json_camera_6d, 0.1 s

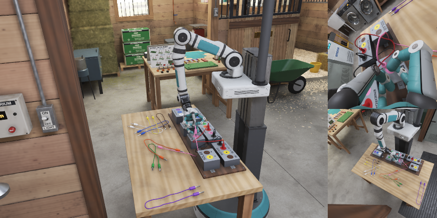R 202 125 1543, 28 81 -51, -15 56 81, 49, tips 0 28 100, 26 -8 108, 20 28 147, -20 28 147, -26 -8 108. Base. Camera 891, -5 -91 -42
{"arm": {"position": [0.202, 0.125, 1.543], "rotation": [-0.950, 0.150, -0.274, -0.146, 0.563, 0.814], "gripper": 0.049, "thumb": [0.000, 0.028, 0.100], "index": [0.026, -0.008, 0.108], "middle": [0.020, 0.028, 0.147], "ring": [-0.020, 0.028, 0.147], "little": [-0.026, -0.008, 0.108]}, "base": [0.000, 0.000, 0.000]}

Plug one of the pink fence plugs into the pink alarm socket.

{"arm": {"position": [0.201, 0.114, 1.538], "rotation": [-0.928, 0.155, -0.340, -0.234, 0.469, 0.852], "gripper": 0.049, "thumb": [0.000, 0.028, 0.100], "index": [0.026, -0.008, 0.108], "middle": [0.021, 0.027, 0.147], "ring": [-0.020, 0.027, 0.147], "little": [-0.026, -0.008, 0.108]}, "base": [0.000, 0.000, 0.000]}
